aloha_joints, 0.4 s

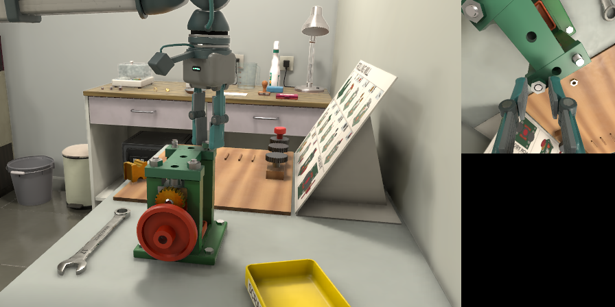R joints -7 94 152 152 0 -94 132, 805 97 166, 0 0 -100, -83 56 0, 25. Torso joints 653. Base. Camera 931 -569 336, -13 95 -28, 99 14 3
[-0.128, 1.637, 0.152, 0.152, -0.002, -1.637, 2.297, 0.26, 0.653, 0.000, 0.000, 0.000]

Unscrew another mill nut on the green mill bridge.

[-0.128, 1.637, 0.152, 0.152, -0.002, -1.637, 2.300, 0.01, 0.653, 0.000, 0.000, 0.000]
